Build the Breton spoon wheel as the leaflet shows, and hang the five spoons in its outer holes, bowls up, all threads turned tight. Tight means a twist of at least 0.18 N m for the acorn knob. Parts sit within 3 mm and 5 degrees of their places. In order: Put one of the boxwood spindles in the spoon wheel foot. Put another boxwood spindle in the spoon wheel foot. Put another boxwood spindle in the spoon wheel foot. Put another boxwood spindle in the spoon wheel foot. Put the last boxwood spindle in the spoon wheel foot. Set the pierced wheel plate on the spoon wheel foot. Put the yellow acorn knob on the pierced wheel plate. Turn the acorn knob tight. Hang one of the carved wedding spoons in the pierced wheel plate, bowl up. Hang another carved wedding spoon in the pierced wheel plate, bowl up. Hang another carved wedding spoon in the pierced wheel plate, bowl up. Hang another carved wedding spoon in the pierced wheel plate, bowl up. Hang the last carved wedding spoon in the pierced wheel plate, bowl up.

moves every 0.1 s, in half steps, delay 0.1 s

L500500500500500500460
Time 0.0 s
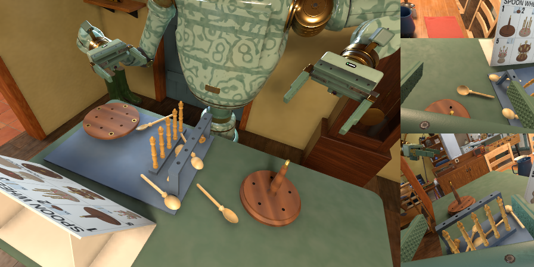C544 R451583398571507430430515430110e443617490 L557567335436550441431498573110e655528401

L494502500500502500460
L480508501501506498460
L458520499504514495460
L432534497505522491466
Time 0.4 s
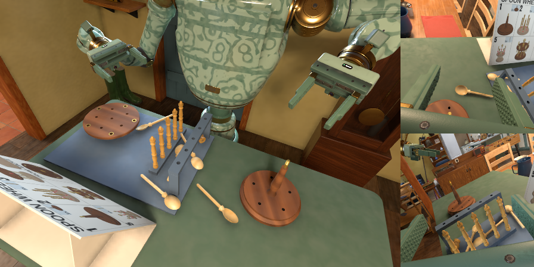C544 R451583398571507430430515430110e443617490 L553569335434551445435498576039e654533396

L413544496509526488500
L408546500509528488500e423672401
L401544511507532488500
L401542522505534487500
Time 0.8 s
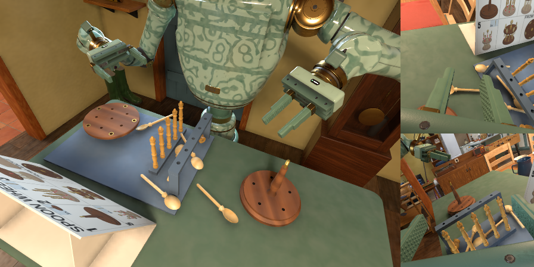C544 R451583397571507430430515430110e443618490 L535578335429559462452498588034e640565376

L406542532505532487500
L414540539504530489500
L416538549504530489500
L417538558504532489500
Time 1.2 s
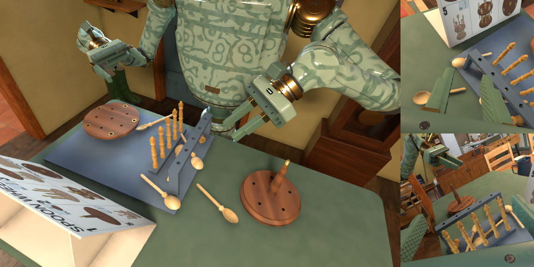C544 R451583398571507430430515430110e443618490 L516587342428567481473498596034e621577365

L418540560502532488500
L421542559501530487500
L422546556500530489500
L424548552500530489500
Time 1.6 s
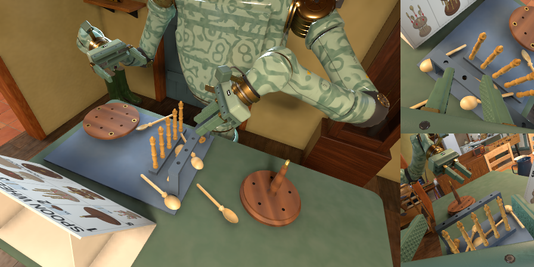C544 R451583398571507430430515430110e443618490 L499596355432573498496499600034e603582360

L425548550498530489500
L431546546496528488500e416522501
L445538536497522490500e431518505
L463526524498514495500
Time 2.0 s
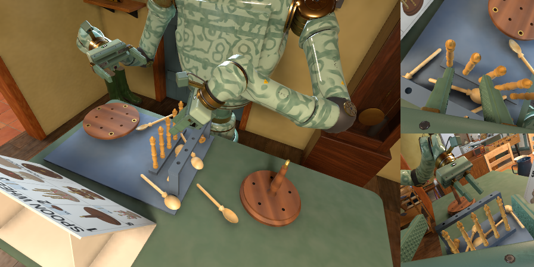C544 R451583398571507430430515430110e443617490 L484606364439579510516499599034e586586359

L482512512499506497500
R502498501 L494504504500502500500
hold
hold
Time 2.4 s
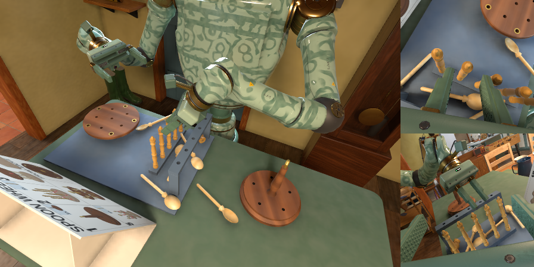C544 R451583398571507430430515430110e443617490 L481607365440579512519500598034e583587360

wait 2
L495506502
L490516503
L481530505
L474536505
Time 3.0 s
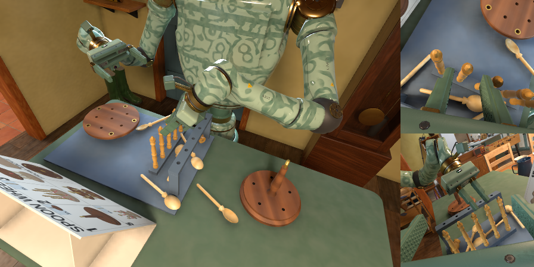C544 R451583398571507430430515430110e443617490 L480610366440579512519500598034e581589361

L477530504499500502500
L486520503
L495510502
hold
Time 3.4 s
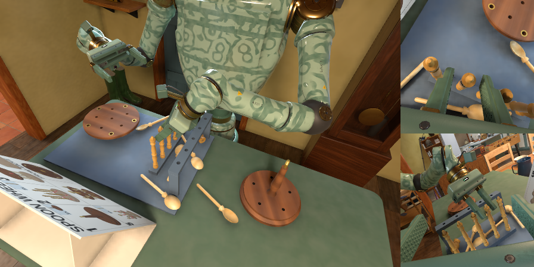C544 R451583398571507430430515430110e443617490 L475616366440579512519500598034e578592363

L500500500
hold
L500500500500500500466
hold
hold
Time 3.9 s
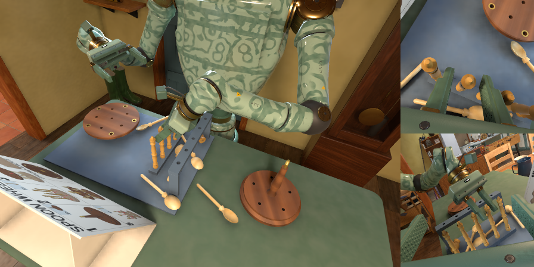C544 R451583398571507430430515430110e443617490 L475616366439579512519500598015e578592363

hold
hold
hold
R500494500e487488512 L500492500e502486494
R501480503e464458533 L502478501e506456485
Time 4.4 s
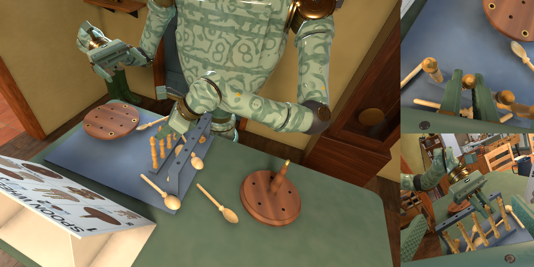C544 R451582398571507430430515430110e442616491 L475615366439579511519500598014e579591362

R501464503e450430547 L502462501e509430482
R500452504e449416542 L501450503e507418483
R499448502e452414535 L500446500e506418485
R500452500e461420530 L501452498e504426489
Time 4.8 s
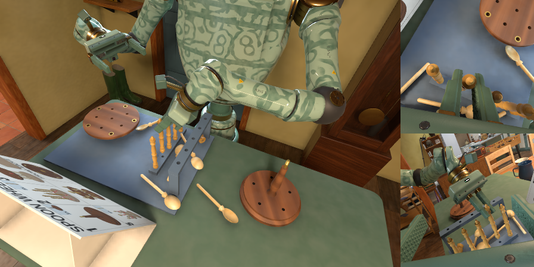C544 R451573398571507430430515430110e431600499 L475606367439579511519500598014e580575359

R500464500e471428525 L501464498500500500500e504438495
R500480500e476440523 L501480498e505454498
Re486466514 Le503478499
hold
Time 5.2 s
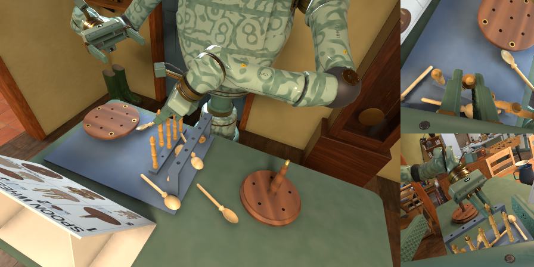C544 R451569398571507430430515430110e426588504 L475601366440579511519500598014e581565358

hold
hold
L509486499500496500500
L520474499501490498500
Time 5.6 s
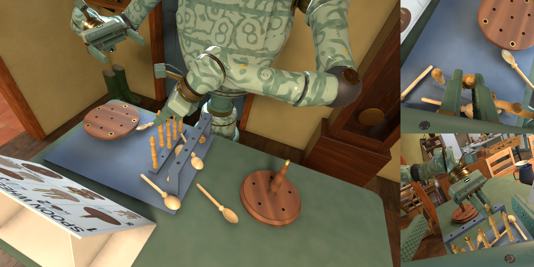C544 R451569398571507430430515430110e426588504 L476600366439579510516500599014e581565358

L538454496503480497500
L554436493504472495500
L565430489505468493500
L568436486505466493500
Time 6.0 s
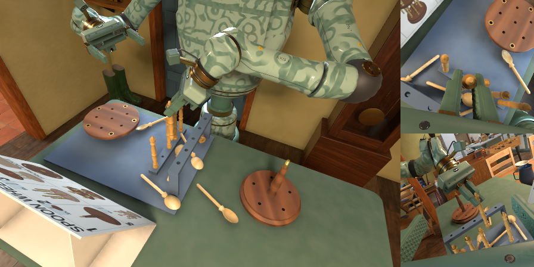C544 R451569398571506430430515430110e426588504 L488588364441581500496497600014e590557355

L570454480505464493500
L570478476502464494500
L572500470500464496500
L576518465500464496500
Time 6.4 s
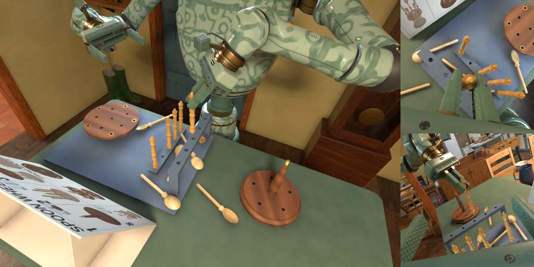C544 R451569398571506430430515430110e426588504 L501584359445582488473496596014e602551355

L577530461499464497500
L581536463496464499500
L587538463496464500500
L588540466496466500500
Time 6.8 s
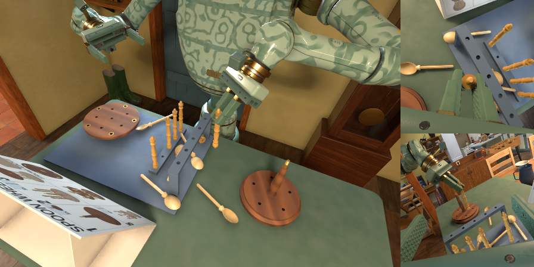C544 R451569398571507430430515430110e426588504 L520592350451582471446498584014e617552361

L595542466495466502500
L597540467493466502500
L596540469493466502500
L586542471495470502500
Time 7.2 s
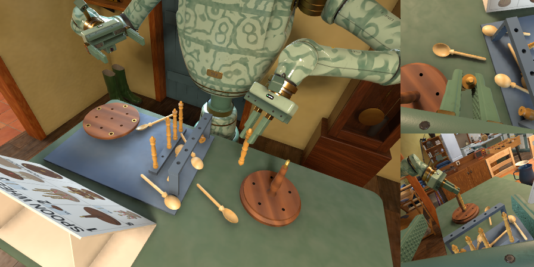C544 R451569398571507430430515430110e426588504 L540601343459580456427500569014e633551371

L559544482497480501500
L526540493498490499500
L507524498
L500508500
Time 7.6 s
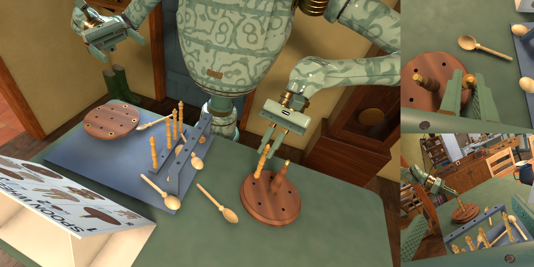C544 R451569398571507430430515430110e426588504 L545607342462579453423501564014e637552375

hold
hold
L501506498
L501514498499500502500
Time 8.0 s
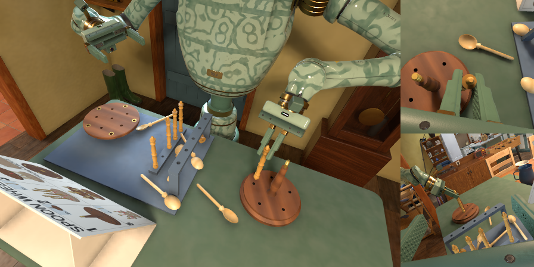C544 R451569398571507430430515430110e426588504 L545608341462579453423501564014e637552375

L503522499
L503524499501500503500
L502524501
L500520500
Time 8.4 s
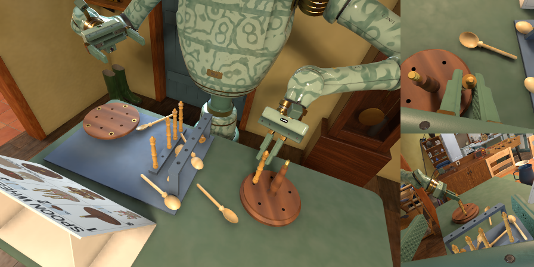C544 R451569398571507430430515430110e426588504 L546613341461579453423499563014e637554376

L500514500
L499508502
L499502502
L500500500
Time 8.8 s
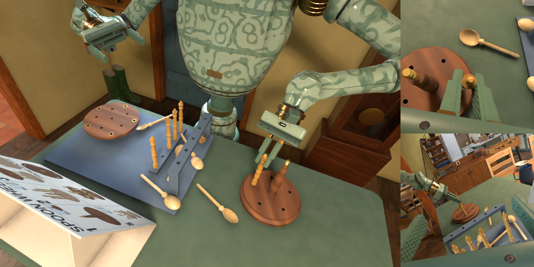C544 R451569398571507430430515430110e426588504 L545615341461579453423499564014e637555376

hold
hold
L500500500500500500520
hold
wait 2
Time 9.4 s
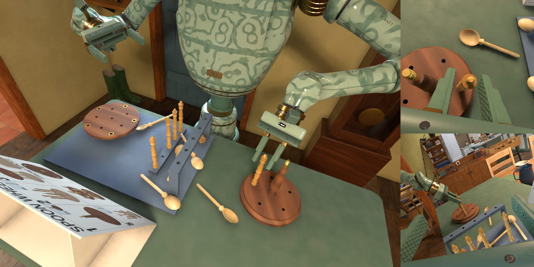C544 R451569398571507430430515430110e426588504 L545615341461579453423499564034e637555376

L501496503
L507486509
L513472516500502500500
L514458518501506498500
L512450518503514497500
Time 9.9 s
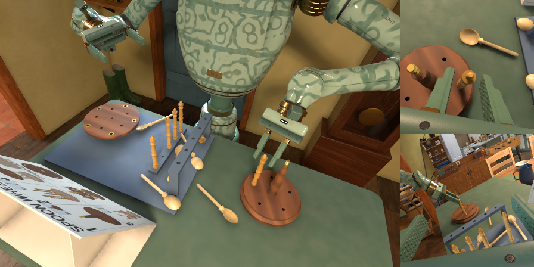C544 R451569398571507430430515430110e426588504 L547610344460579454424500565034e640551377

L506448511506524496500
L496450505508532495500
L482458508508534497500
L470470516507534498500
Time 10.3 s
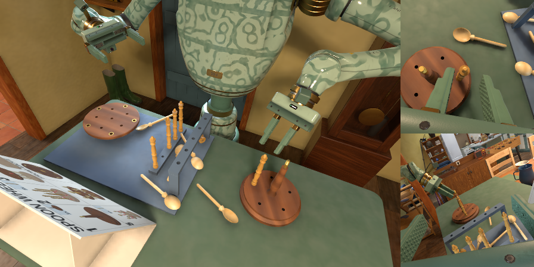C544 R451569398571507430430515430110e426588504 L547600346454582466439499579034e642545378

L453488531506534500500
L439502545503534503500
L427516560502532505500
L420522568502532507500
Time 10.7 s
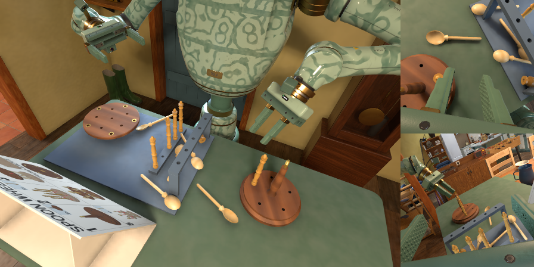C544 R451569398571507430430515430110e426588504 L535600355447582481460496592034e636549373

L416524572501530509500
L418522573501530509500
L421520576500530511500
L425516578498528512500
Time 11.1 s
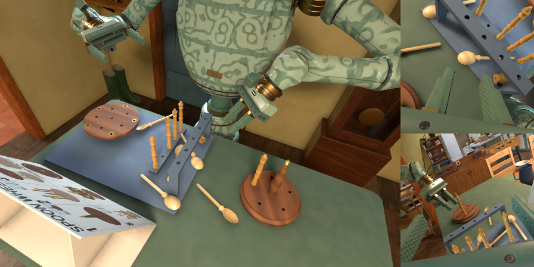C544 R451569398571507430430515430110e426588504 L520604368440579492479493598034e623559367

L427512583495528513500
L428508586494526515500
L435506584493524517500
L442504578492522514500
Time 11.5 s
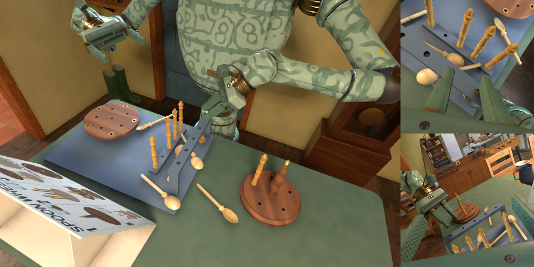C544 R451569398571507430430515430110e426588504 L504607385432573502499496600034e610570366

L454502562496518511500
L472502538497512507500
L489502517
L498500506
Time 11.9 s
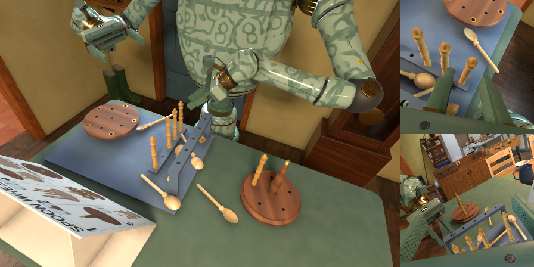C544 R451569398571507430430515430110e426588504 L496608397427568508511500599034e603576367

hold
hold
L496502500
L491508501
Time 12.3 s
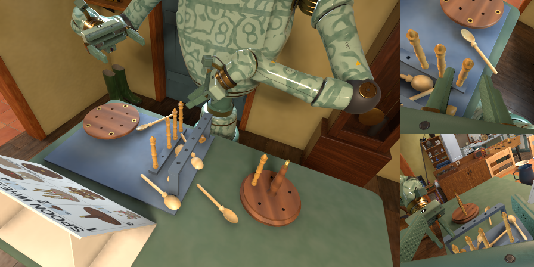C544 R451569398571507430430515430110e426588504 L495608397427568508510500599034e603576367

L482516502
L475522503
L471526504499498502500
L473526502
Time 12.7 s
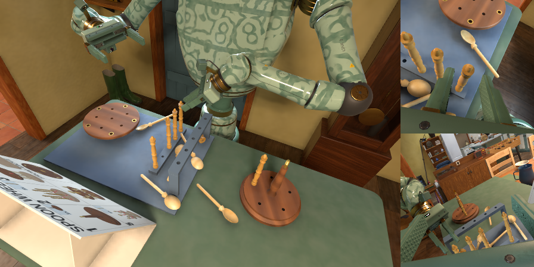C544 R451569398571507430430515430110e426588504 L490612397427568507510500599034e598579368

L480520503
L489512502
L495504502
hold
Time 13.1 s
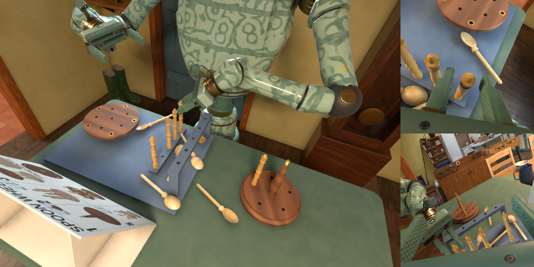C544 R451569398571507430430515430110e426588504 L487615397427568507510500600034e596581369

hold
hold
L501500498500500500466
hold
hold
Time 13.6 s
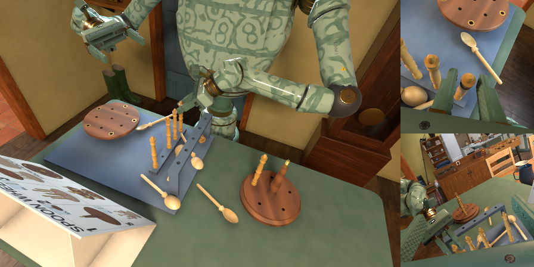C544 R451569398571507430430515430110e426588504 L487615397427568507510500600014e596581369

hold
L500490500
L500474500
L505452491501500498500
L516432476503498497500
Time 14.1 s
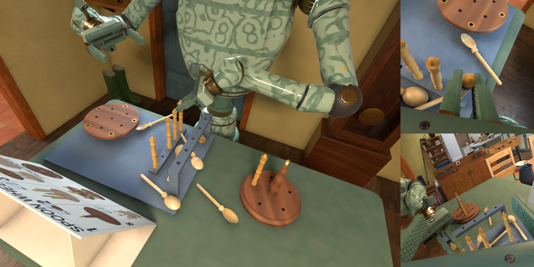C544 R451569398571507430430515430110e426588504 L487612397427568507510500600014e595578367

L525418465504496495500e514444465
L528410455505494493500
L532414452505494493500
L537422450504494495500
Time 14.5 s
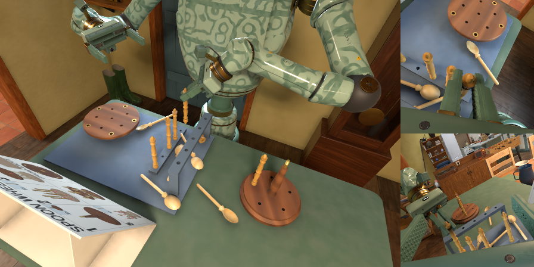C544 R451569398571506430430515430110e426589504 L493595389429570507506497600014e599565359

L542438448504490495500
L550454444504486495500
L558472439503482497500
L568492436501480498500
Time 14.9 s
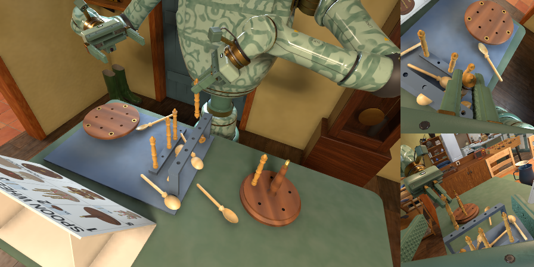C544 R451569398571506430430515430110e426588504 L502583378431572503498494600014e611553359

L575508435499478497500
L579522436499476497500
L584530438498474499500
L586532445496476500500
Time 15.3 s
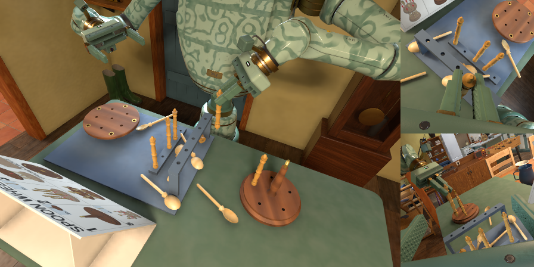C544 R451569398571507430430515430110e426588504 L518586364432573492482494598014e630550368

L590534451496478500500
L594538457495480502500
L596538464495484502500
L597540471494486504500
